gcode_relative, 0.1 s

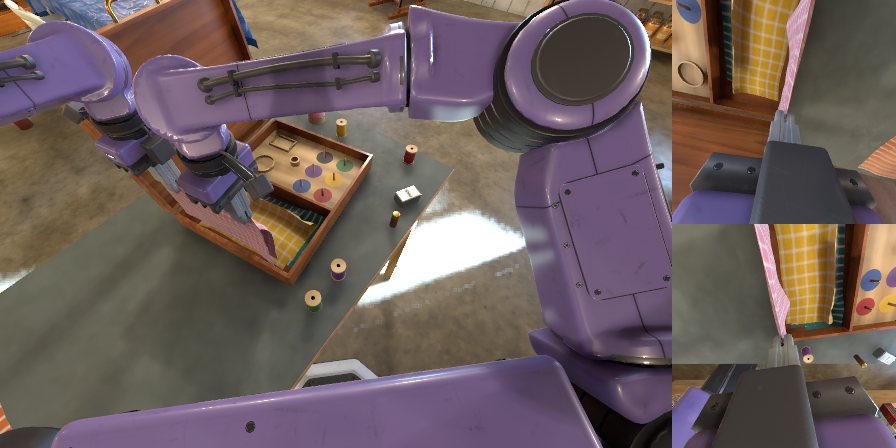R 403 119 199, 0 0 -100, 83 -55 0, 2. L 485 244 199, 0 0 -100, -83 55 0, 2. Base. Camera 119 -8 583, 53 -6 -84, -12 -99 0

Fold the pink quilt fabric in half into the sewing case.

T1 G91 G1 X0.0 Y0.0 Z0.0 A0.0 B0.0 C0.0 S3.1
T2 G91 G1 X0.0 Y0.0 Z0.0 A0.0 B0.0 C0.0 S3.1
